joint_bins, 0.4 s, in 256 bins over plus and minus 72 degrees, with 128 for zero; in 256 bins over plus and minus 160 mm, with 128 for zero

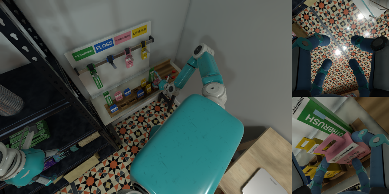R joints 66 69 -121 123 -16 -75 -44, 434 -387 89, 84 -19 -50, -49 12 -87, 124, tips 0 -98 105, 32 0 124, 0 39 123, -32 0 124. L joints 108 95 -62 114 -51 115 -36, 294 359 516, 1 0 -100, 0 -100 0, 48, tips 0 31 123, 30 0 124, 0 -30 124, -30 0 124. Torso joints 576. Base. Camera 61 186 976, 33 -39 -86, -75 -67 1

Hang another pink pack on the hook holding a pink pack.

132 132 129 133 131 128 125 250 128 128 128 126 128 128 128 128 128 131 128 128 128 128 128 128 128 128 128 97 128 128 128 128 128 128 128 128 128 128 128 128 128 128 128 128
